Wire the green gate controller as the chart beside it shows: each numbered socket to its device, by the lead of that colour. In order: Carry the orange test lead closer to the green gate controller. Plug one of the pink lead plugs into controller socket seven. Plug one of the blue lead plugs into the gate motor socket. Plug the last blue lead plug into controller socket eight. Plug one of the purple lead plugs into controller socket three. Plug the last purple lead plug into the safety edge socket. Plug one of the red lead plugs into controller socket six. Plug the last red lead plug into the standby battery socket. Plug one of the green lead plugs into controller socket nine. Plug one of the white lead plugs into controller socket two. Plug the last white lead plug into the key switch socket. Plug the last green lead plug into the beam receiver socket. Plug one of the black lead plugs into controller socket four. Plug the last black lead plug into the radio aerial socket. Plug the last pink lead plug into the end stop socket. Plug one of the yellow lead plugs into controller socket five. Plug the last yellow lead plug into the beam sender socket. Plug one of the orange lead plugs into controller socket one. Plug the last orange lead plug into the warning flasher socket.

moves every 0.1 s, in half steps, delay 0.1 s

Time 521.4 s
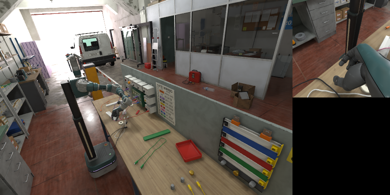C526 R403694543472581449414502551016t515525624i515568626m506544574r490540566l479539560e398645626

hold
hold
B500499500
B500495500
B500490500
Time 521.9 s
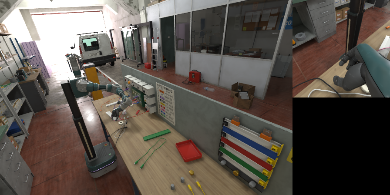C526 R403694543472581449414503551016t515525624i515568626m506544574r490540566l479539560e399645626

B500484501
B500478501
B500473500
B500469500
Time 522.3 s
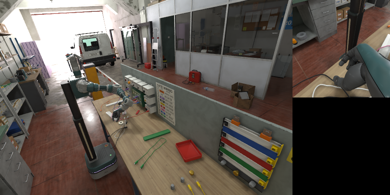C526 R406694537472581449414503551016t515525624i515568626m506544574r490540566l479539560e402645621

B500465500
B500461501
B500457500
B500454500
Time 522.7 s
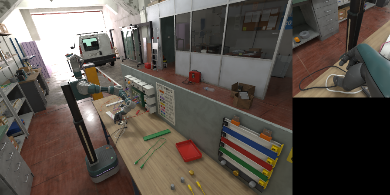C526 R414694523472581449414503551016t515525624i515568626m506544574r490540566l479539560e409645608

B500451500
B500449501
B500447501
B500446501
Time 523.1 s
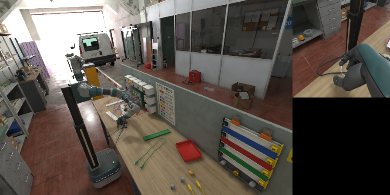C526 R424694505472581449414502551016t515525624i515568626m506544574r490540566l479539560e419645591

B500446501
B500446500
B500447500
B500448500
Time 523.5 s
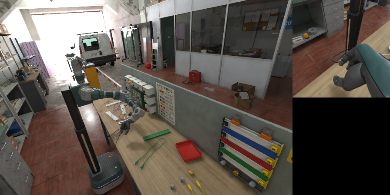C526 R436694486472581449414502550016t515525624i515568626m506544574r490540566l479539560e430645572

B500449501
B500451501
B500454501
B500458500
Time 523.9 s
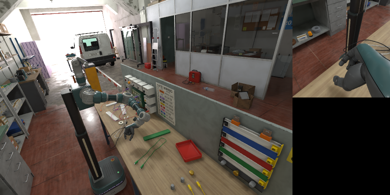C526 R447694468472581449414502550016t515525624i515568626m506544574r490540566l479539560e441645553

B500462500
B500466500
B500470501
B500475501
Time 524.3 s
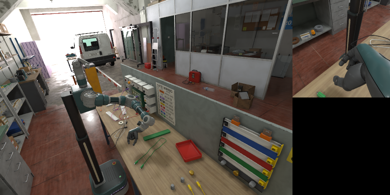C526 R455694454472581449414502550016t515525624i515568626m506544574r490540566l479539560e449645539

B500480500
B500485500
B500490500
hold
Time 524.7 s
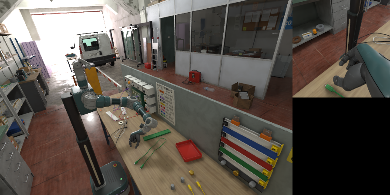C526 R459694448472581449413502550016t515525624i515568626m506544574r490540566l479539560e453645532

hold
hold
R511514492498498502500e511496480
R527532479499496504500e520494462
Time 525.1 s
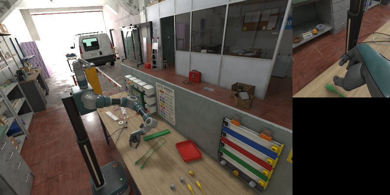C526 R459694448473581448413503550016t515525624i515568626m506544574r490540566l479539560e454645531

R550544471500494502500e523502445
R561546467500494498500
R558546469499500496500
R546540473499504496500
